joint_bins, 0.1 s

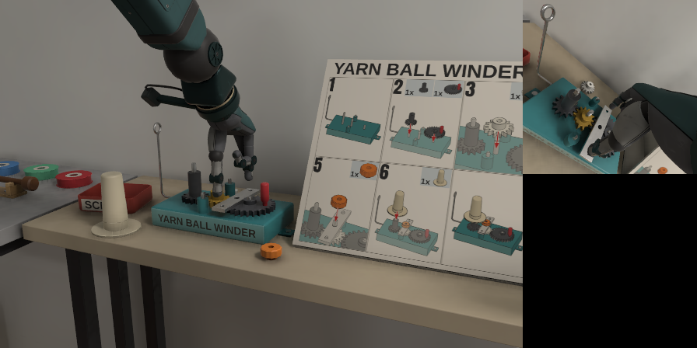R joints 17 31 102 10 0, 645 -158 819, 1 0 -100, 96 -29 1, 53, tips 15 0 125, 15 93 126, 6 43 74. Torso joints 479. Base. Camera -150 -388 1062, 94 22 -27, 22 -97 -2

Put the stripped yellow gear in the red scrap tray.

127 128 128 129 129 107 128 131 128 128 125 128 128 128 128 128 128 128 128
